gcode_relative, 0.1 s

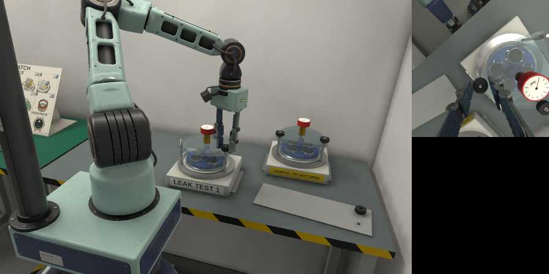R 405 -136 1007, 0 1 -100, 41 91 0, 37. Base. Camera -475 -323 1437, 87 25 -41, 29 -96 3

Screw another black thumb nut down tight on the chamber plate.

G91 G1 X0.0 Y0.0 Z0.0 A0.1 B0.0 C11.4 S36.6
